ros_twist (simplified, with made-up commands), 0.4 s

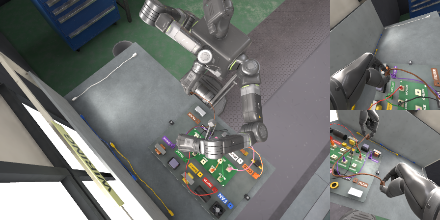R 344 96 216, 1 18 -98, 100 -8 -1, 2, tips 15 34 124, 16 57 125, 6 45 63, -10 43 56, -22 41 51. L 550 246 217, -14 -11 -98, -56 83 -2, 2, tips 15 -33 124, 16 -57 126, 7 -45 64, -10 -43 57, -22 -42 51. Base. Camera 739 320 1169, -22 -25 -94, -72 69 -1

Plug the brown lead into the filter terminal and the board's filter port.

right_twist: {linear: {x: 0.043, y: 0.145, z: -0.068}, angular: {x: 0.60, y: 0.07, z: 0.79}}
right_gripper: {position: 0.000}
right_thumb: {thumb_x: 0.001, thumb_y: 0.012, thumb_z: -0.004}
right_index: {index_x: 0.002, index_y: -0.013, index_z: -0.005}
right_middle: {middle_x: 0.000, middle_y: 0.000, middle_z: 0.000}
right_ring: {ring_x: 0.000, ring_y: 0.000, ring_z: 0.000}
right_little: {little_x: 0.000, little_y: 0.000, little_z: 0.000}
left_twist: {linear: {x: -0.117, y: 0.191, z: -0.067}, angular: {x: -0.41, y: 0.42, z: 0.23}}
left_gripper: {position: 0.000}
left_thumb: {thumb_x: 0.000, thumb_y: 0.000, thumb_z: -0.001}
left_index: {index_x: 0.000, index_y: 0.000, index_z: -0.001}
left_middle: {middle_x: 0.000, middle_y: 0.000, middle_z: 0.000}
left_ring: {ring_x: 0.000, ring_y: 0.000, ring_z: 0.000}
left_little: {little_x: -0.001, little_y: 0.000, little_z: -0.003}
cmd_vel: {linear: {x: 0.000, y: 0.000}, angular: {z: 0.000}}
